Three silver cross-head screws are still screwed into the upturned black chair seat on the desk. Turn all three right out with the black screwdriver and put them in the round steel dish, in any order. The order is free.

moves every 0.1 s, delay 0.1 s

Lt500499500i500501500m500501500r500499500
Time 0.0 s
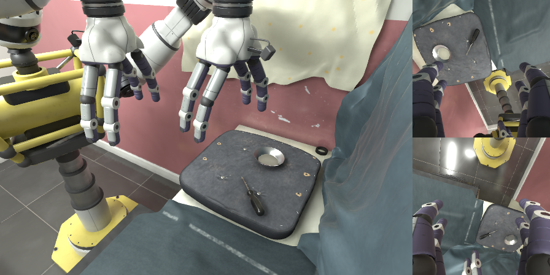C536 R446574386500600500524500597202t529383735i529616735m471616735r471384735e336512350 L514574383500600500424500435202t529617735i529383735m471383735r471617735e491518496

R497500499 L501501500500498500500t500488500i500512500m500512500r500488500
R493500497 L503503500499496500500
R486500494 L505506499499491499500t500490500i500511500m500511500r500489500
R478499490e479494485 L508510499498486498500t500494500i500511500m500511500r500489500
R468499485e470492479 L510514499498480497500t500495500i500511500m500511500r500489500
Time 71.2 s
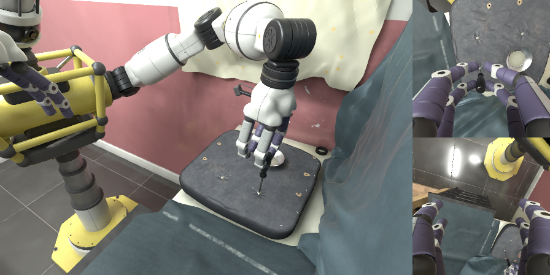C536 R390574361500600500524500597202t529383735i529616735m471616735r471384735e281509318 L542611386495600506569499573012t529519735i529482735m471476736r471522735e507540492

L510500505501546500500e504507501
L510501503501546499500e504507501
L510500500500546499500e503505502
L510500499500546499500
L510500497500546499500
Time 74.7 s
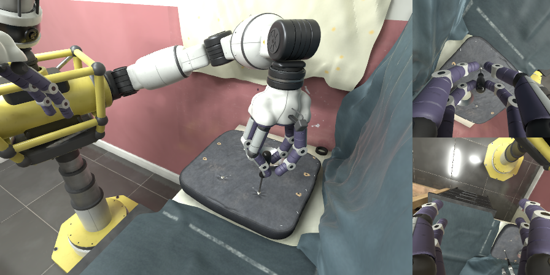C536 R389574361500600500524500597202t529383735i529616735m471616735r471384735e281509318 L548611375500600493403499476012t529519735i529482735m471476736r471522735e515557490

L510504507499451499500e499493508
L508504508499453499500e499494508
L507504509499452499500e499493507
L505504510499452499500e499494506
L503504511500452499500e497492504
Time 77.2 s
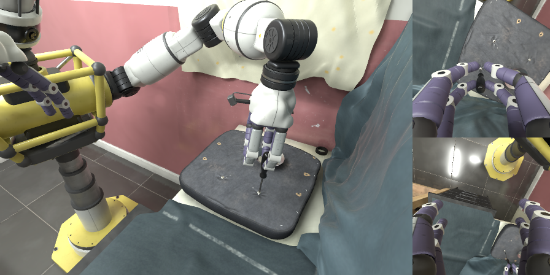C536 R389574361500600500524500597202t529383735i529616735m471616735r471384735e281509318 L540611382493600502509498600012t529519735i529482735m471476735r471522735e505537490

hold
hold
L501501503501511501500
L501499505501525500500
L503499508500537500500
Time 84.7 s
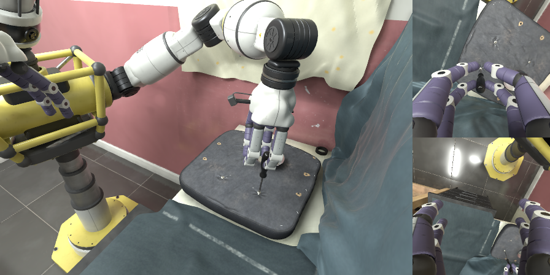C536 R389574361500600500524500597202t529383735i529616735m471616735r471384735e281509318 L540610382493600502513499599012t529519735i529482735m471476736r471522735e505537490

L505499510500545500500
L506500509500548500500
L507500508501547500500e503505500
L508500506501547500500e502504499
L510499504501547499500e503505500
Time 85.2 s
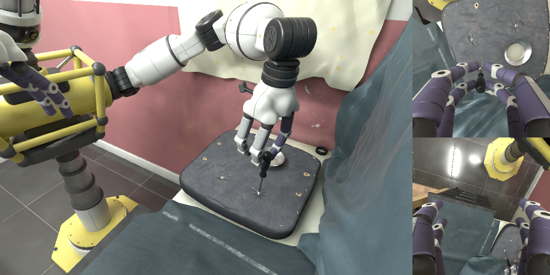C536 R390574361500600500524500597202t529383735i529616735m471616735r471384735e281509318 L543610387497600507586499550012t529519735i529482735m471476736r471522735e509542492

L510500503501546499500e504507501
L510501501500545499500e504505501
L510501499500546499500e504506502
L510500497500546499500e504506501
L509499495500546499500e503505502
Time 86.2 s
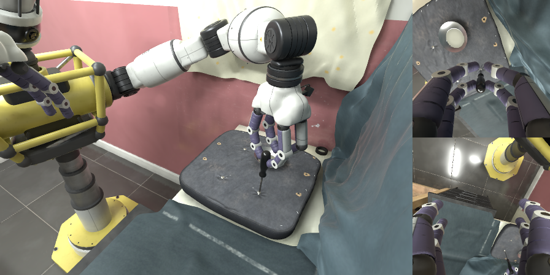C536 R389574361500600500524500597202t529383735i529616735m471616735r471384735e281509318 L553610383508600502531499405012t529519735i529482735m471476736r471522735e513551493

L501500489499547500500
L498500490499546499500
L496500490500547499500
L495500491500547500500
L494500491500546500500e502506498
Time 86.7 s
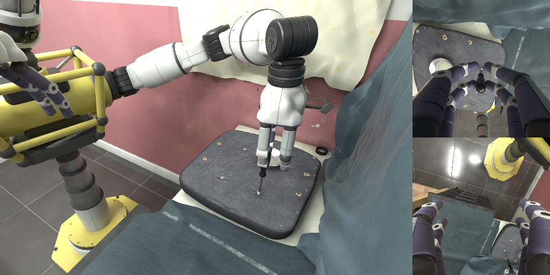C536 R390574361500600500524500597202t529383735i529616735m471616735r471384735e281509318 L553610378507600495452499412012t529519735i529482735m471476736r471522735e514554492

L492501493500545500500e501505500
L490500495499547500500e503506497
L491500497500546500500e502507498
L490500498500547500500e502507497
L489500499500548500500e502507495
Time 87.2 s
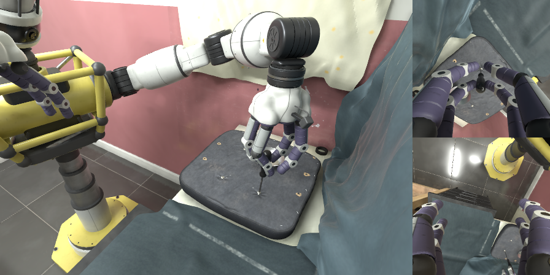C536 R390574361500600500524500597202t529383735i529616735m471616735r471384735e281509318 L547610375500600492400499492012t529519735i529482735m471476736r471522735e516558491

L490500502500548500500e501505496
L490500504501548500500
L491501505501543500500
L493502505501535501500
L497503503500516501500
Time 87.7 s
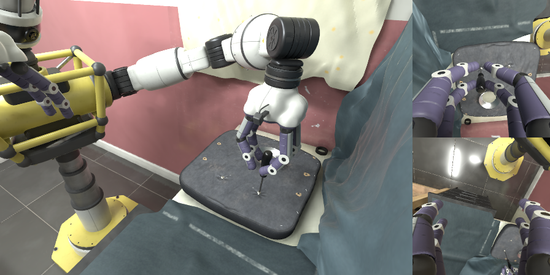C536 R389574361500600500524500597202t529383735i529616735m471616735r471384735e281509318 L542610376494600495430499571012t529519735i529482735m471476736r471522735e517562489

L502504499500492500500
L505504496501471500500
L508504494501458501500e498495501
L510504494500451501500e498493503
L512504497499448500500
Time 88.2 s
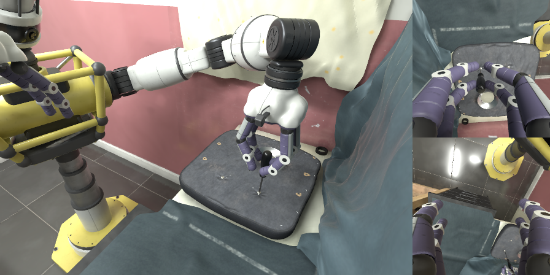C536 R389574361500600500524500597202t529383735i529616735m471616735r471384735e281509318 L544611375496600494409498542012t529519735i529482735m471476736r471522735e516559489

L512504499499450500500
L512504501499450500500
L511504503499451500500e499493508
L510504505499451499500
L510504507499452499500
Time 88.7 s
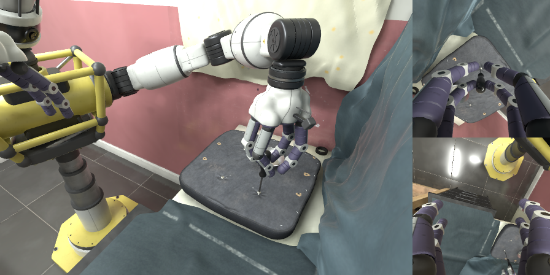C536 R389574361500600500524500597202t529383735i529616735m471616735r471384735e281509318 L550611375502600493412499452012t529519735i529482735m471476736r471522735e515556491

L509504508499453499500
L507504509499453500500
L505504510500452499500e497491505
L503504510500452499500e497490504
L501504510500452499500e497492504
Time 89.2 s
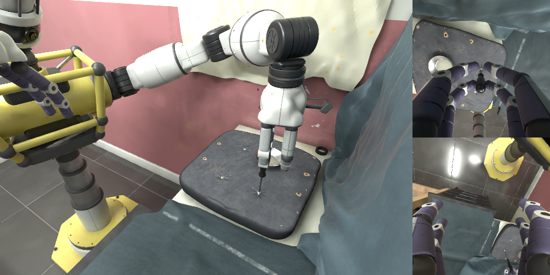C536 R389574361500600500524500597202t529383735i529616735m471616735r471384735e281509318 L553610380507600497474499403012t529519735i529482735m471476736r471522735e514553493

L500504511500453499500e497493503
L498504510500453499500e497493501
L496504510500452500500e497492500
L494504509501452500500
L493504507501452500500
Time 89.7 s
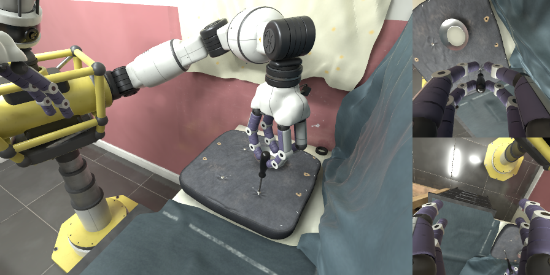C536 R389574361500600500524500597202t529383735i529616735m471616735r471384735e281509318 L552610385507600503559498419012t529519735i529482735m471476735r471522735e512548494

L492504505501451499500
L491504504501452499500
L490504503501452500500e495492497
L490504501501452500500e494490495
L491504499501452500500
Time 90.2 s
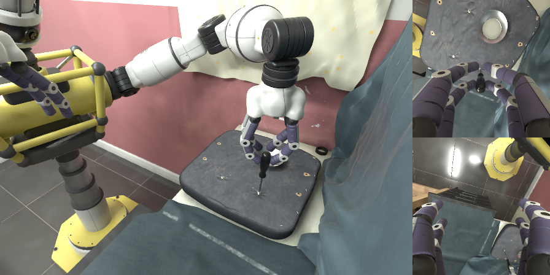C536 R389574361500600500524500597202t529383735i529616735m471616735r471384735e281509318 L546610388501600507600498505012t529519735i529482735m471476735r471522735e509543493

L491504496501453501500
L492504495501452501500
L493504493501450501500
L494504492501450501500e494492495
L496504491501452501500
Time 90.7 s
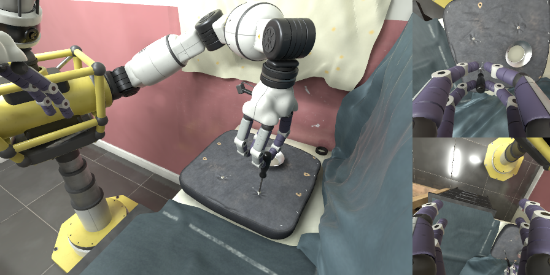C536 R389574361500600500524500597202t529383735i529616735m471616735r471384735e281509318 L541610386495600506565499576012t529519735i529482735m471476735r471522735e508541492

L497504491501460500500
L499504494500470500500
L500504497500483501500
hold
hold
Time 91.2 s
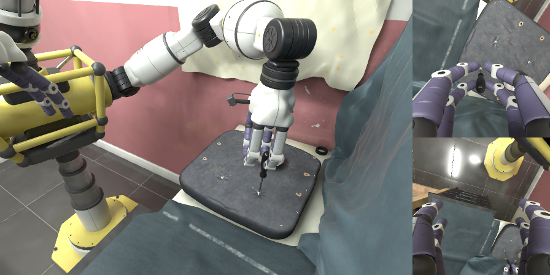C536 R389574361500600500524500597202t529383735i529616735m471616735r471384735e281509318 L539610382493600502506499600012t529519735i529482735m471476735r471522735e505537490

L501504501500499501500
hold
hold
L500504500
L500503500501501500500
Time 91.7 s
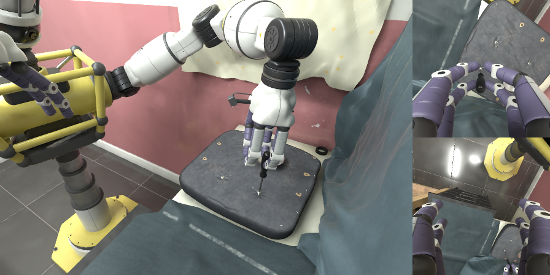C536 R389574361500600500524500597202t529383735i529616735m471616735r471384735e281509318 L540610382492600501506499600012t529519735i529482735m471476736r471522735e506538491

L501501503501511500500
L501499506500523501500
L503499509500536501500
L505499510501545500500e503505500
L506500508501547500500e503506500
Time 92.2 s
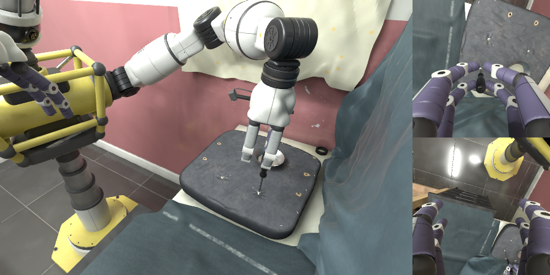C536 R390574361500600500524500597202t529383735i529616735m471616735r471384735e281509318 L540610385493600505546499589012t529519735i529482735m471476736r471522735e507540491

L507500507501548500500e503506500
L509501507501547500500
L510500504500546499500
L510500503500546499500
L510500501501546499500
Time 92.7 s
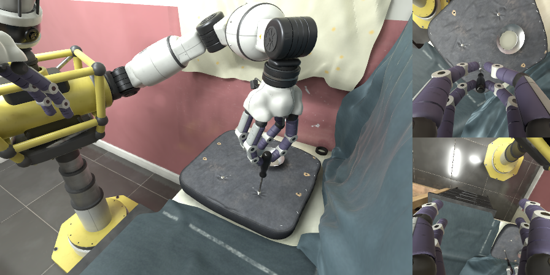C536 R389574361500600500524500597202t529383735i529616735m471616735r471384735e281509318 L545610388499600508597499526012t529519735i529482735m471476736r471522735e509543492

L511500499501547499500e502504501
L510500496500547499500e502503501
L509500495500546499500e503505502
L509500494500546499500e504506502
L507500492500547499500e504507502
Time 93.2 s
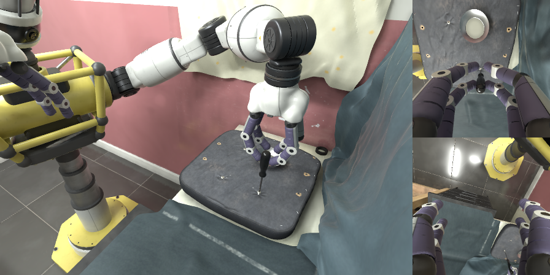C536 R389574361500600500524500597202t529383735i529616735m471616735r471384735e281509318 L551610387506600506581499441012t529519735i529482735m471476736r471522735e511547493

L506500491500547499500e504508501
L504501491500546500500e503507501
L503500490499547500500e504507502
L501500490499547500500e504508502
L498500490499546499500e504507500
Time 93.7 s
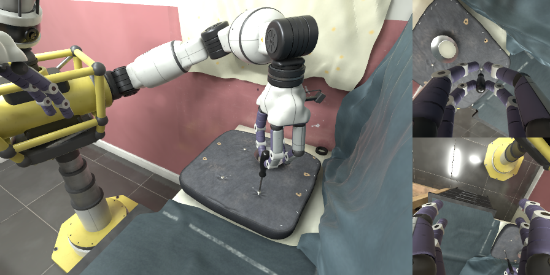C536 R390574361500600500524500597202t529383735i529616735m471616735r471384735e281509318 L553610382508600499504499400012t529519735i529482735m471476736r471522735e513551493

L496500489500546499500e502506499
L495500491500546499500
L494500492500546500500
L492500493500546500500
L491500494500547500500
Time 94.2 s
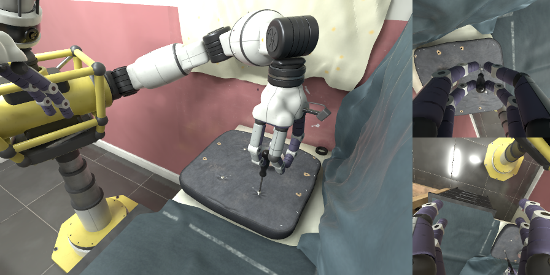C536 R389574361500600500524500597202t529383735i529616735m471616735r471384735e281509318 L551610376505600493425499434012t529519735i529482735m471476736r471522735e515555491

L490500496500546500500e501505499
L490501499500547501500
L489500500500548501500
L489500502500549500500
L490500504500548500500e501504497
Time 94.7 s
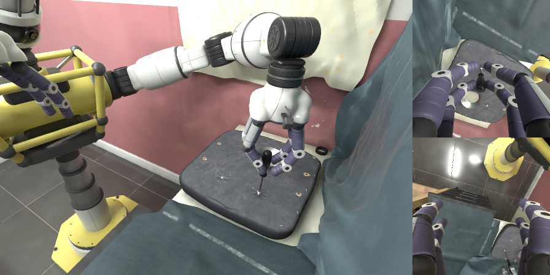C536 R390574361500600500524500597202t529383735i529616735m471616735r471384735e281509318 L545610375497600492402499520012t529519735i529482735m471476736r471522735e516559490

L492501505501543500500
L494502505501535500500
L497503502
L501503499501491501500
L505504495500471501500
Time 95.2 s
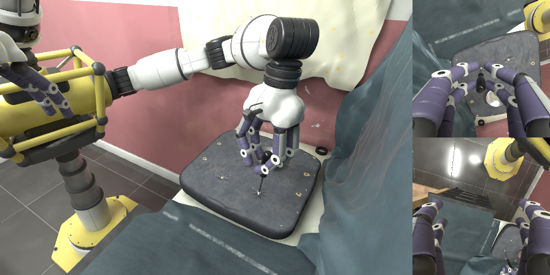C536 R389574361500600500524500597202t529383735i529616735m471616735r471384735e281509318 L541610377493600496435499576012t529519735i529482735m471476736r471522735e517562489

L508504494500458500500
L510504496500451500500e499494503
L512504497499449500500e499492505
L512504499499450500500e499494507
L512504501499450500500e500496507
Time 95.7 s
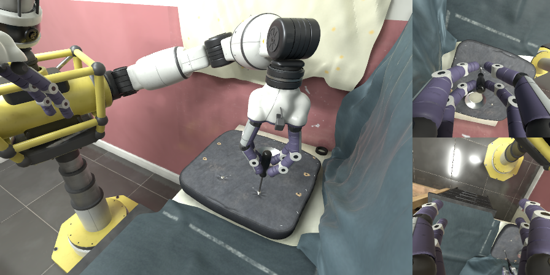C536 R389574361500600500524500597202t529383735i529616735m471616735r471384735e281509318 L546610374499600493400499505012t529519735i529482735m471476736r471522735e516558489

L511504503499452500500e500495508
L511504505499452499500e499493509
L510504507499452499500
L509504508499453499500
L507504509499453499500
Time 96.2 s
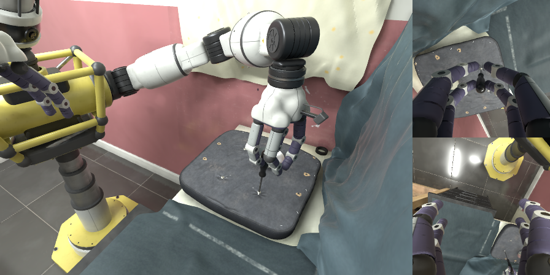C536 R389574361500600500524500597202t529383735i529616735m471616735r471384735e281509318 L551610376505600494428499430012t529519735i529482735m471476736r471522735e515555491

L505504510499451499500
L503504511500452499500e497491505
L501504511500453500500e496490503
L499504511500452500500e497492502
L498504511500452499500e498493500
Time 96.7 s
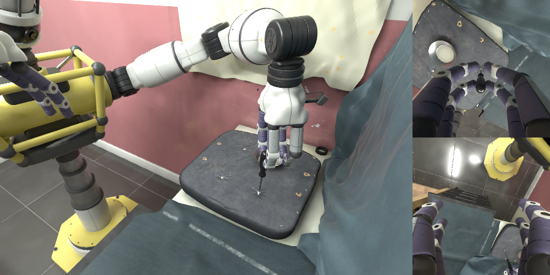C536 R389574361500600500524500597202t529383735i529616735m471616735r471384735e281509318 L553610383508600500518498402012t529519735i529482735m471476735r471522735e513550493

L496504509501452499500e497494500
L494504508501451499500e496493498
L493504507501452500500e496493498
L492504506501452500500e496493498
L491504504501453500500e496493497
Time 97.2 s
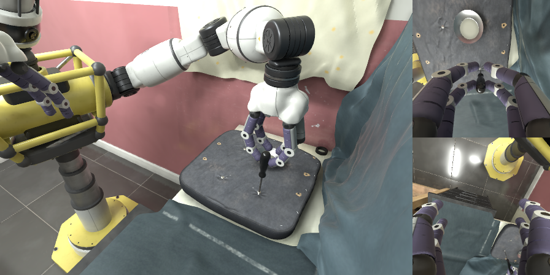C536 R389574361500600500524500597202t529383735i529616735m471616735r471384735e281509318 L550610387506600505584498446012t529519735i529482735m471476735r471522735e512547493

L490504503501452500500e496493497
L490504501501452500500
L490504499501451500500
L491504496501452500500
L492504494501453501500
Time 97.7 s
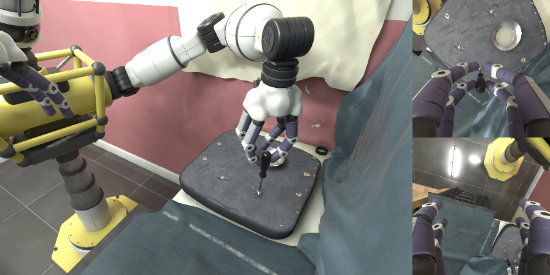C536 R389574361500600500524500597202t529383735i529616735m471616735r471384735e281509318 L544610388499600507595498532012t529519735i529482735m471476735r471522735e510543493

L493504493501452501500e494493493
L495504492501451501500e493491494
L495504491501452501500
L497504492501458501500
L499504494500469501500
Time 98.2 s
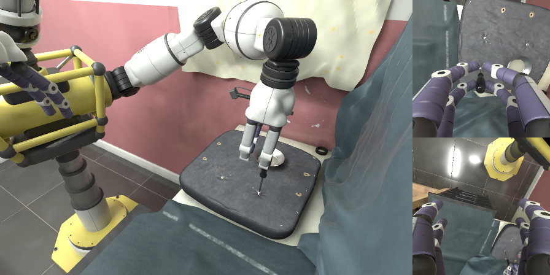C536 R389574361500600500524500597202t529383735i529616735m471616735r471384735e281509318 L540610383493600504527498596012t529519735i529482735m471476735r471522735e506538490

L501504497500483501500
hold
L500504500
hold
hold
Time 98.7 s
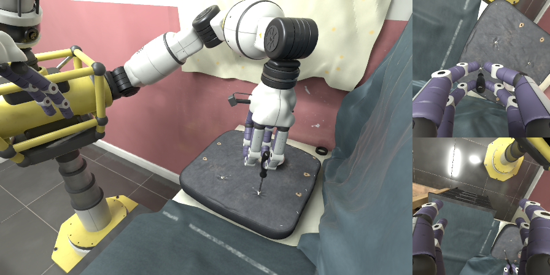C536 R389574361500600500524500597202t529383735i529616735m471616735r471384735e281509318 L539610381492600502506499600012t529519735i529482735m471476735r471522735e506538490

L501501503500511501500
L502499506500524501500
L504499509500536500500
L504499510501545500500e503505501
L506499509501548500500e503506500
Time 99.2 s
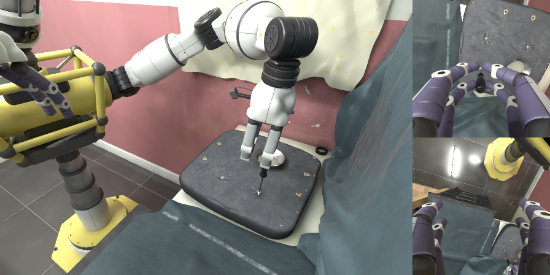C536 R390574361500600500524500597202t529383735i529616735m471616735r471384735e281509318 L541610385494600505555499584012t529519735i529482735m471476736r471522735e507540491

L507500507501547500500e503506500
L509501506501547500500e503506501
L509500504500547499500
L510500503500546499500
L511501501501547499500
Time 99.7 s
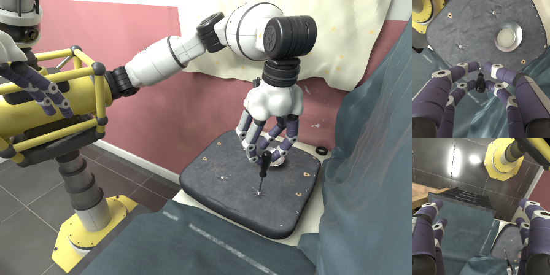C536 R389574361500600500524500597202t529383735i529616735m471616735r471384735e281509318 L546610388501600508600499508012t529519735i529482735m471476736r471522735e510544493

L511500499501546499500
L510500497500547499500e502503502
L509500495500546499500
L509500494500546499500
L507500492500547499500
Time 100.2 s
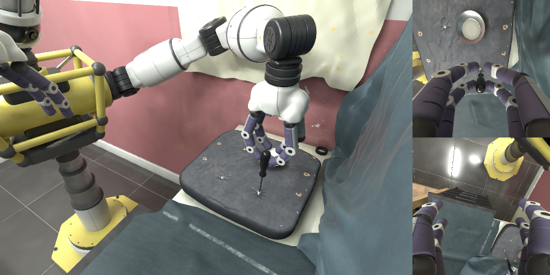C536 R389574361500600500524500597202t529383735i529616735m471616735r471384735e281509318 L551610386507600505569499427012t529519735i529482735m471476736r471522735e512548493

L506500491500546499500
L504500491500546499500e503506501
L502500490499546500500e503505502
L501500489499547500500e503506501
L499500490499546500500
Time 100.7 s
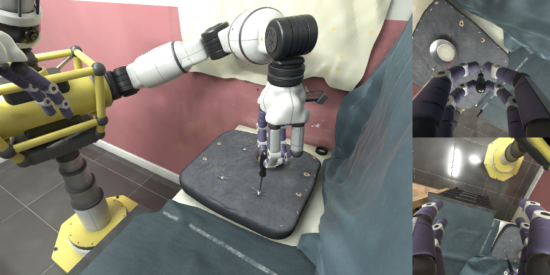C536 R390574361500600500524500597202t529383735i529616735m471616735r471384735e281509318 L553609381508600498496499400012t529519735i529482735m471476736r471522735e513551493

L496501490500547499500
L495500491500547499500
L493499491500547500500
L492500493500546500500e502506498
L491501495499546500500e503506499
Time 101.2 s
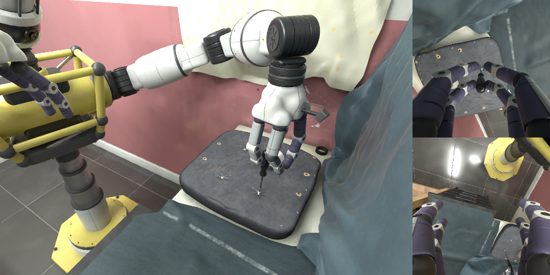C536 R390574361500600500524500597202t529383735i529616735m471616735r471384735e281509318 L550610375503600493414499449012t529519735i529482735m471476736r471522735e515556491

L490500496499547500500e502505499
L490501498500548500500
L489500500501548500500
L489500502501548500500
L490500504500548500500
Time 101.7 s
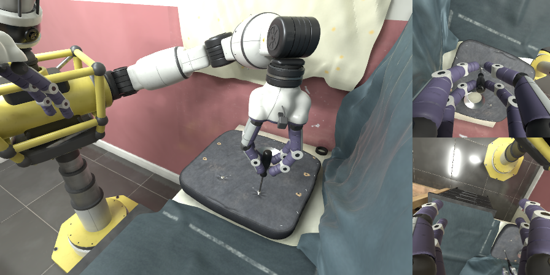C536 R389574361500600500524500597202t529383735i529616735m471616735r471384735e281509318 L544610375496600493407499537012t529519735i529482735m471476736r471522735e516560490

L492501505500545501500e501504496
L494502505501536501500
L497503502501517500500
L501504498501492500500
L505504496500471500500
